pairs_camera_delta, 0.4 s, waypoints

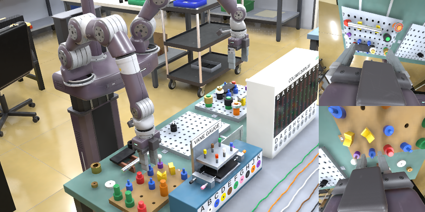R -35 206 1426, 10 89 45, -67 39 -63, 35. L 354 -196 1793, 9 89 46, -67 39 -63, 94. Base. Camera 892, -10 -89 -46

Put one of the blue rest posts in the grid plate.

R: position x=+3 y=+25 z=+12 rotation rx=+0.1 ry=+0.0 rz=+0.0 | L: position x=+0 y=+0 z=+0 rotation rx=+0.0 ry=+0.0 rz=-0.1 | base forward=+0 left=+0 turn_left=+0.0
